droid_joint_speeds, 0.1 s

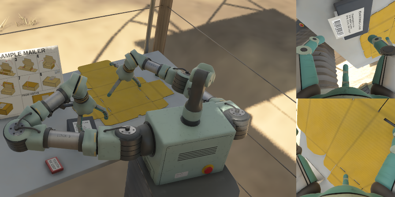R joints 80 -2 -76 40 -143 80 6, 735 13 55, 43 11 -90, -87 -22 -44, 142, tips 0 -109 127, 95 55 129, -94 55 130. L joints 78 73 -61 136 -113 102 46, 366 264 169, 17 -30 -94, 96 27 9, 118, tips 0 69 147, 57 -33 147, -57 -33 147. Torso joints 307. Base. Camera -840 597 1291, 71 -34 -62, -35 -93 12

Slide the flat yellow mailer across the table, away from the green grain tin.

[0.00, -0.02, 0.02, -0.09, 0.02, -0.04, -0.05, 0.00, 0.000, 0.000, 0.000, 0.000, 0.000, 0.000, 0.000, 0.000, 0.000, 0.00, 0.00, 0.00, 0.00, 0.00, 0.00, 0.00, 0.16, 0.000, -0.076, -0.008, -0.006, 0.015, -0.008, 0.014, 0.015, 0.002, 0.000, 0.000, 0.000, 0.00]
